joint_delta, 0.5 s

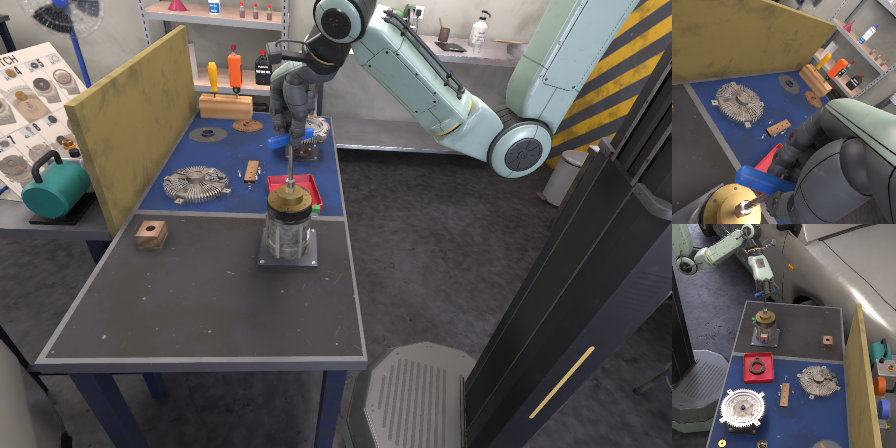R joints -17 2 125 -34 -105 48, 511 28 287, 0 0 -100, 69 -72 0, 12, tips 18 39 148, 31 66 149, 9 72 150, -14 52 68. Torso joints 836. Base. Camera 291 645 582, 14 -78 -61, -96 -25 9

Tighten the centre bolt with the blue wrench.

R475542451431410639488t508518495i497489496m499490497r500500500 B500500500
